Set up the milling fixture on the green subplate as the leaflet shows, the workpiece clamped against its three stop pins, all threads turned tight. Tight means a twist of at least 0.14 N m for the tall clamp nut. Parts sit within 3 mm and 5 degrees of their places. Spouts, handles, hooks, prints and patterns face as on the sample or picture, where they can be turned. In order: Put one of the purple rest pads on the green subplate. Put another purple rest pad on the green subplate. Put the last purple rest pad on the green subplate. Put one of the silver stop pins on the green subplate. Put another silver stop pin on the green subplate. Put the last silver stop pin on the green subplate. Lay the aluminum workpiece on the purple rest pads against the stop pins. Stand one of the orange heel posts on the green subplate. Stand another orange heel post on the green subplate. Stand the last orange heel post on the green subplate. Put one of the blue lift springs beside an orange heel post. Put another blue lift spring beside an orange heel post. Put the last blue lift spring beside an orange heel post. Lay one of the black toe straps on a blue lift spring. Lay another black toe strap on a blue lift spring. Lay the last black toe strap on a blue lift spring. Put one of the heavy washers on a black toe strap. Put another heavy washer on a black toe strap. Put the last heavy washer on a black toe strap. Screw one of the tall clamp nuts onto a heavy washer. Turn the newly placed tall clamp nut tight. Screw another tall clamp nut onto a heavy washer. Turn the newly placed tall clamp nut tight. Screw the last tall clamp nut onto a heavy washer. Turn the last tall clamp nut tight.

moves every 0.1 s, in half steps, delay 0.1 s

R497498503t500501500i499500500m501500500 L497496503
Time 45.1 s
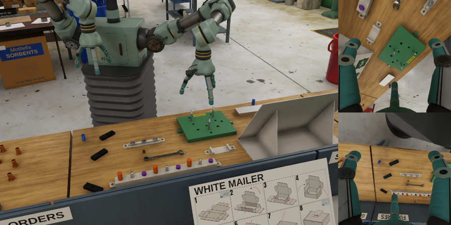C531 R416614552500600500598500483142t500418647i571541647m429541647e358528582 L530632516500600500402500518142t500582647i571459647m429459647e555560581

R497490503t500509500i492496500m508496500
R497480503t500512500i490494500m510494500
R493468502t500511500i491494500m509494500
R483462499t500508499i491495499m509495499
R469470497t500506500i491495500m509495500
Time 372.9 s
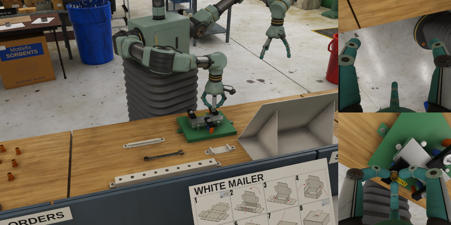C531 R549673554499600500414499450022t500481633i516509633m484509632e490597518 L633632623500600500417500444142t500582647i571459647m429459647e605559687

R497498500501366498500
R497498500501366498500
R497496500500366500500
R497496500500366500500
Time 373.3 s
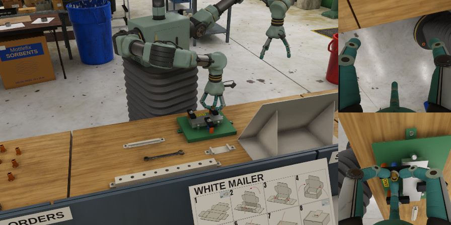C531 R549673554500600500465500406022t500481633i516509633m484509632e491592519 L633632623500600500417500444142t500582647i571459647m429459647e605559687

R497498500500366500500
R497498500501372498500
R496498502503384500500
R497496500500412500500
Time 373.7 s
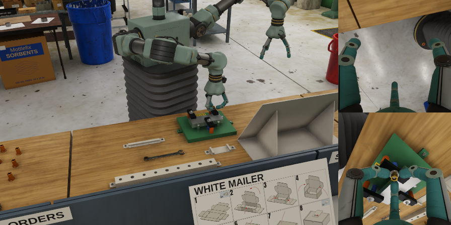C531 R549673554500600500548500412022t500481633i516509633m484509632e492588520 L633632623500600500417500444142t500582647i571459647m429459647e605559687

R497498500500448500500
hold
hold
hold
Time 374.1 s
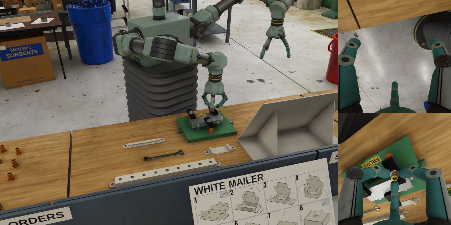C531 R549673554500600500572500431022t500481633i516509633m484509632e492586521 L633632623500600500417500444142t500582647i571459647m429459647e605559687

hold
Rt500505500i496497500m504498500
R497496503
Rt500505500i496497500m504498500
Rt500505500i495498500m504498500
Ri495498500m504498500
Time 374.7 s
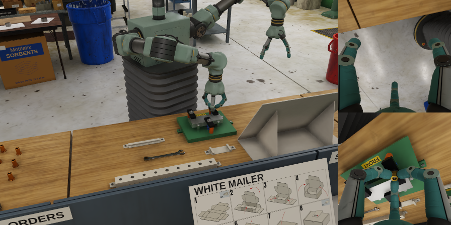C531 R549673554500600500572500431014t500485633i513507633m487508632e492587521 L633632623500600500417500444142t500582647i571459647m429459647e605559687

Rt500499500i495498500m501500500
Rt500505496i493496495m507496495
Rt500511491i486492487m514492488
Rt500512491i486492486m515491487
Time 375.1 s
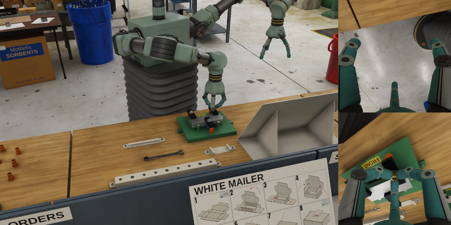C531 R549673554500600500572500431010t500487633i510506634m488507633e492586521 L633632623500600500417500444142t500582647i571459647m429459647e605559687

Rt500510493i487493488m513492489
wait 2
Rt500510493i487492488m514492489
hold
R497496500500516500500i486491487m515492488
R497496500500544500500t500511492
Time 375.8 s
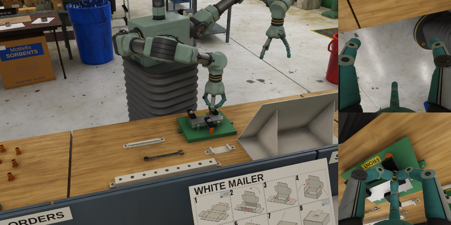C531 R549673554500600500572500431008t500488632i510506632m489506632e493587521 L633632623500600500417500444142t500582647i571459647m429459647e605559687

R497496500500578500500
R497496500500606500500i485491486m516491487e500524494
R497496500500622500500t500512492i485490486
R497496500500630500500t500513491i484490484m517490485
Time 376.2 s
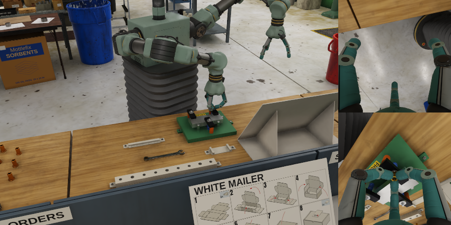C531 R549673554500600500543500410008t500488632i510506632m489506632e492588520 L633632623500600500417500444142t500582647i571459647m429459647e605559687

R497496500500632500500t500514490i483489483m518490484
R496496502499632502500
R496496502499632502500
R496496502497630500500
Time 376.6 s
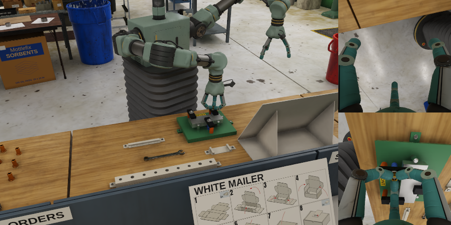C531 R549673554500600501479500402008t500488632i510506632m489506632e491592519 L633632623500600500417500444142t500582647i571459647m429459647e605559687

R496496502498630499500
R496496502498630499500
R496496502500632500500
R496496502500632500500e500538497
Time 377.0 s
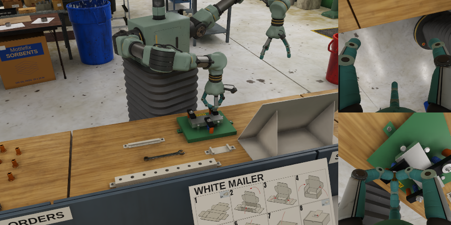C531 R549673554500600500412500452008t500488632i510506632m489506632e490596518 L633632623500600500417500444142t500582647i571459647m429459647e605559687

R497496503500632500500
R497496503500632500500
R497496503499632502500
R499496502499632502500
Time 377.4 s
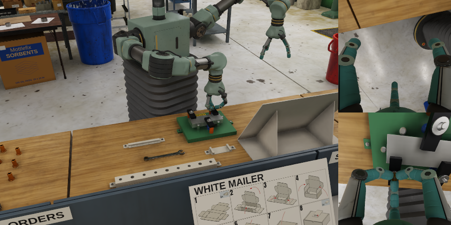C531 R549673554500600500403500526008t500488632i510506632m489506632e489602517 L633632623500600500417500444142t500582647i571459647m429459647e605559687

R499496502499632502500
R499496502500632500500
R499496502498624499500
R499496502498612499500
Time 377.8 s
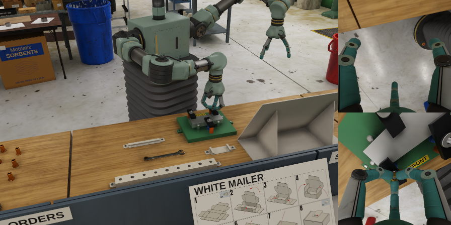C531 R549673554499600500448500586008t500488632i510506632m489506632e489607517 L633632623500600500417500444142t500582647i571459647m429459647e605559687

R499494502500590500500
R499494502500564500500
R499496502500544500500
R499496502500536500500
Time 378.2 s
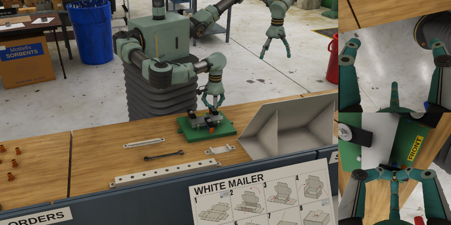C531 R549673554500600500502500600008t500488632i510506632m489506632e489612517 L633632623500600500417500444142t500582647i571459647m429459647e605559687

R499496502500536500500
R497496500500538500500
R499494502500538500500
R497494500500538500500
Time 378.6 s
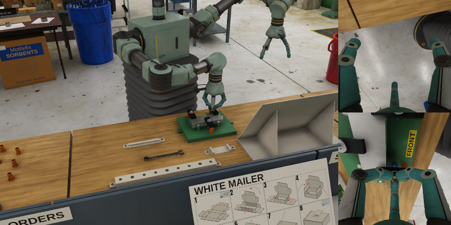C531 R549673554500600500524500597008t500488632i510506632m489506632e489614517 L633632623500600500417500444142t500582647i571459647m429459647e605559687

R497496500500538500500
R497496500498540499500t500513490i482488482
R497496500497540500500
R497496500499540502500
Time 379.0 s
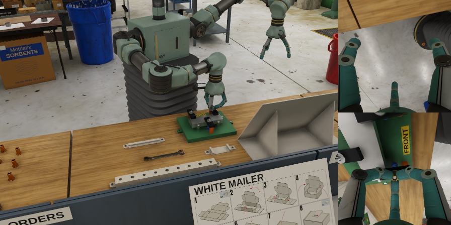C531 R549673554500600501542500591008t500488632i511505633m490507632e488616517 L633632623500600500417500444142t500582647i571459647m429459647e605559687

R497496500500538500500
R497496500500538500500
R497496500500538500500
R497496500500534500500
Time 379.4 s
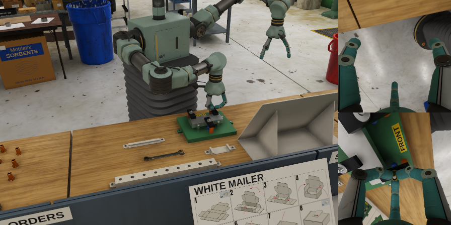C531 R549673554500600500561500579009t500488632i511505633m490507632e488617517 L633632623500600500417500444142t500582647i571459647m429459647e605559687

R496496502500526500500i480490481m516487484
hold
R496496502
hold
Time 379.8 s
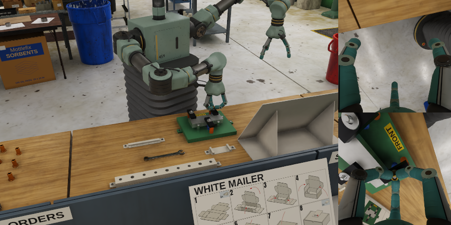C531 R549673554500600500575500566009t500488633i512504633m490508632e488619518 L633632623500600500417500444142t500582647i571459647m429459647e605559687

R496496502498502499500
hold
Ri479491481m515485484
hold
Rt500511493i483493487m513490489
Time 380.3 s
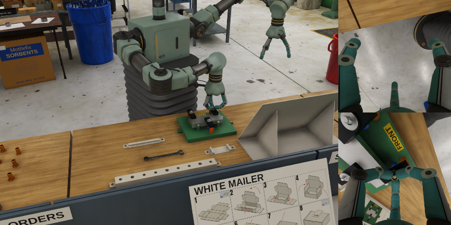C531 R549673554500600500575500566009t500488633i512504633m490508632e488619518 L633632623500600500417500444142t500582647i571459647m429459647e605559687

Rt500504498i494497496m505496497
Rt500499500i501500500m500501500
Rt500498500i502501500m498501500
Rt500496500i503502500m497502500
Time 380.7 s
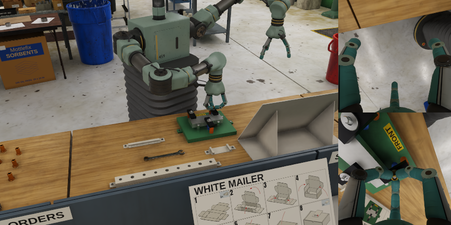C531 R549673554500600500576500565010t500487633i512504633m490508633e488619518 L633632623500600500417500444142t500582647i571459647m429459647e605559687

Rt500496500i504502500m496502500
Rt500495500i504504500m495501500
Ri502503500
Ri501503500
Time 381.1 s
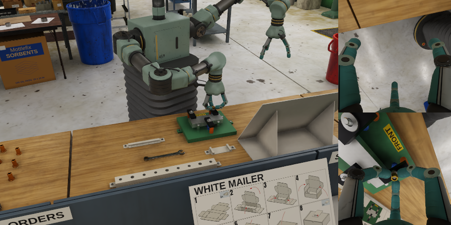C531 R549673554500600500576500565017t500483633i516506633m487510633e488619518 L633632623500600500417500444142t500582647i571459647m429459647e605559687

Rm499499500
hold
hold
R497484500m499500500e502502501
R497470500e504490501
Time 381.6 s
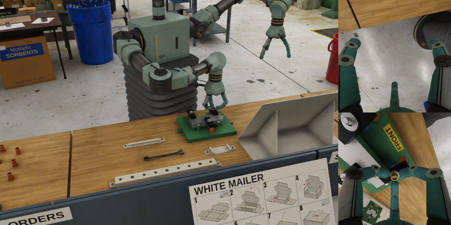C531 R549673554500600500576500565023t500480633i517509633m484510633e488619518 L633632623500600500417500444142t500582647i571459647m429459647e605559687

R497448500
R497434500
R497436500
R499448502
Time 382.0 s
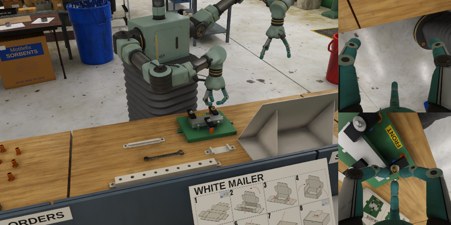C531 R549665554500600500576500565023t500480633i517509633m483510633e489615517 L633632623500600500417500444142t500582647i571459647m429459647e605559687

R497468503
hold
hold
hold
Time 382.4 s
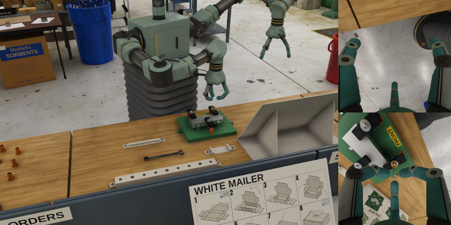C531 R549660554500600500576500565023t500480633i517509633m483510633e489611517 L633632623500600500417500444142t500582647i571459647m429459647e605559687

hold
B500500505
B500500514
B501501525
B502502535
B502502545
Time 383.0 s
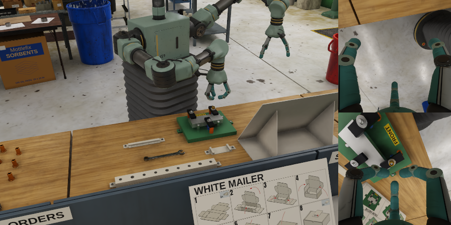C531 R551660555500600500574500567023t500480633i517509633m483510633e494611518 L633632626500600500418500442142t500582647i571459647m429459647e604559691

B502502554
R497496500 B502502562
B502503569
B502503575
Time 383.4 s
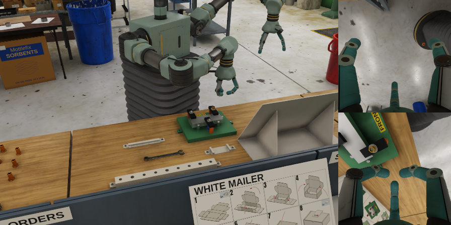C531 R564660567500600500563500578023t500480633i517509633m483510633e512611520 L634632650500600500428500430142t500582647i571459647m429459647e595559708

B503503579
R497498500 B503503583
B503503586
B503503587
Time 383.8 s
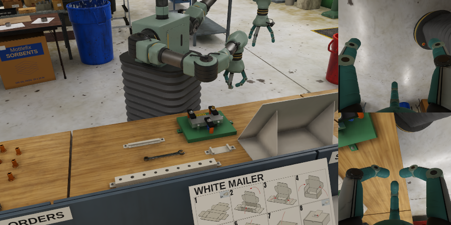C531 R578660586500600500544500590023t500480633i517509633m483510633e537610530 L628632683500600500445500416142t500582647i571459647m429459647e578559731

B503503586
B503503584
B503503581
B502503576
